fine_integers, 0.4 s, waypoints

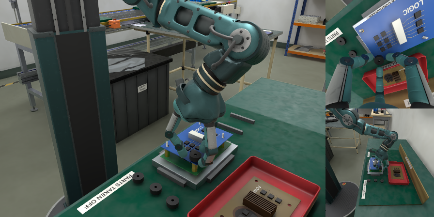R 498 71 86, 0 1 -100, 68 74 1, 36, tips 0 -27 152, 23 13 152, -23 13 152. Base. Camera 849 -243 428, -75 49 -46, 55 84 0
49845,7085,8558,-11390,-29251,-126,3635,0,-2671,15220,2253,1301,15190,-2311,1334,15220,0,0,0

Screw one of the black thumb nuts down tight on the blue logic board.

49673,7079,8550,2240,-31396,-74,3608,0,-2668,15225,2257,1272,15195,-2290,1291,15148,-1,0,0
